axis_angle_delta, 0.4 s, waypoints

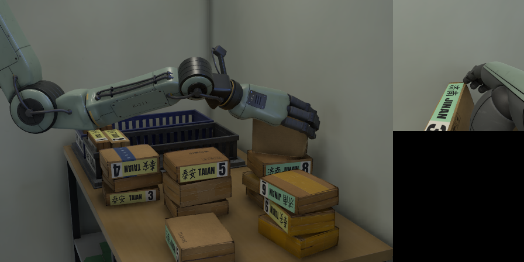R 726 -257 204, 64 48 -60, 60 -80 0, 115, tips 19 -30 138, 27 142 139, 5 142 139, -16 143 135. Base. Camera -22 -1221 521, 46 84 -27, 88 -48 -1

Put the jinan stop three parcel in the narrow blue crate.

position: 0.6 0.4 1.0; rotation: -0.59 0.81 0.01 26.9; thumb: 0.0 0.0 0.0; index: 0.0 0.0 0.0; middle: 0.0 0.1 0.0; ring: 0.0 0.1 0.0
base: 0.0 0.0 0.0
